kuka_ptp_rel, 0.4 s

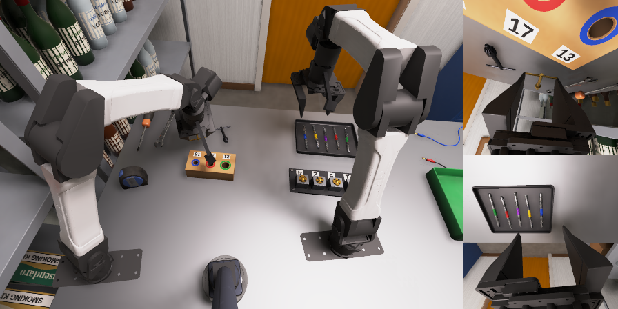R joints 1 24 74 80 92 2, 399 -297 127, 3 -3 -100, 1 100 -3, 75. L joints 40 23 95 41 112 45, 410 55 44, 49 8 -87, -16 99 0, 54. Camera -88 -7 635, 58 -5 -81, -9 -100 0

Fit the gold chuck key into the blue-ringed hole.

L: PTP_REL {A1 0.10, A2 0.08, A3 -1.34, A4 2.40, A5 0.02, A6 -0.58}
L: GRIP(43.7)
